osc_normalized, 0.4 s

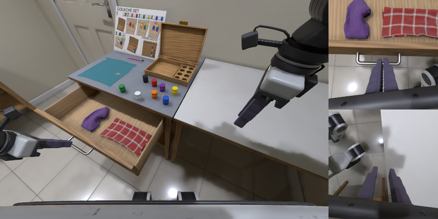R 339 -231 897, 0 0 -100, 76 -64 0, 29. L 336 405 722, 37 -18 -91, -29 -95 7, 4. Base. Head 0 50. Camera 147 0 1168, 64 0 -77, 0 -100 0

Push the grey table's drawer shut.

[0.000, 0.000, 0.000, 0.000, 0.000, 0.000, 0.55, -0.063, -0.084, -0.168, -0.055, -0.118, 0.006, 0.89, 0.000, 0.000, 0.000, 0.000, 0.000]
